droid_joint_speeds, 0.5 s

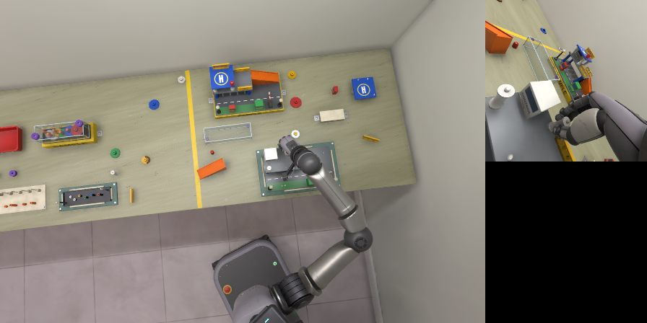R joints 151 70 40 89 -80 -61 11, 534 -368 112, 3 -1 -100, 100 4 3, 5, tips 12 28 105, 20 44 105, 5 45 105, -8 36 47. Torso joints 550. Base. Camera 386 -119 1319, 15 -7 -99, -46 -89 0

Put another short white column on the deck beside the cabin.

[0.00, -0.01, 0.00, -0.01, 0.01, -0.01, -0.01, 0.90, 0.000, -0.020, 0.004, 0.003, 0.010, 0.002, 0.001, 0.014, 0.005, 0.000, 0.000, 0.000, 0.000, 0.000, 0.000, 0.000]
